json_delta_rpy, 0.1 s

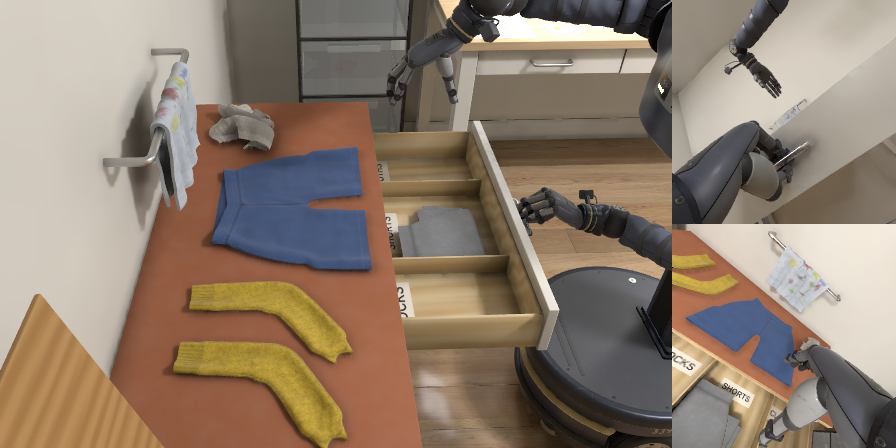R 607 -8 951, 0 0 -100, 100 0 0, 96, tips 15 -12 123, 21 106 124, 4 106 125, -13 107 122, -28 104 102. L 375 -4 659, 90 1 -43, -43 3 -90, 1, tips 14 -38 120, 23 -57 127, 4 -53 123, -13 -49 121, -28 -59 109. Base. Camera 807 1108 1550, -2 -77 -63, -100 3 0

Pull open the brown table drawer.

{"left": {"grip": 0.35, "thumb": {"thumb_x": 0.8, "thumb_y": 9.7, "thumb_z": 1.3}, "index": {"index_x": 0.1, "index_y": -10.2, "index_z": -2.7}, "middle": {"middle_x": 0.2, "middle_y": -6.8, "middle_z": 0.5}, "ring": {"ring_x": -0.1, "ring_y": -9.0, "ring_z": -1.0}, "little": {"little_x": -0.7, "little_y": -8.3, "little_z": 0.0}}}
